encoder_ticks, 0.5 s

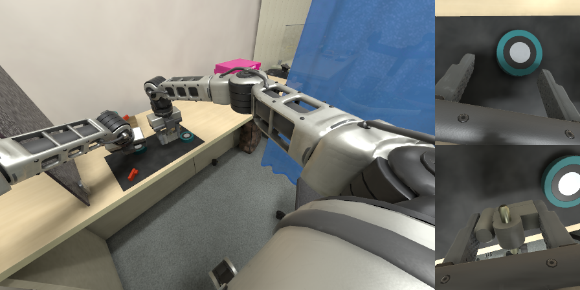R joints 89 20 -99 53 -87 79 -151, 602 -171 59, 7 0 -100, 6 -100 0, 61. L joints 87 -1 -106 54 -114 55 -118, 643 -32 51, 57 -6 -82, -11 -99 0, 76. Torso joints 318. Base. Camera 107 -50 439, 60 -44 -67, -59 -80 0
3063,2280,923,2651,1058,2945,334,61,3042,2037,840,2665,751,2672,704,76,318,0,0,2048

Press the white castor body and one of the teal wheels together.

3063,2280,923,2651,1058,2945,333,51,3038,2036,836,2665,734,2639,687,76,318,0,0,2048
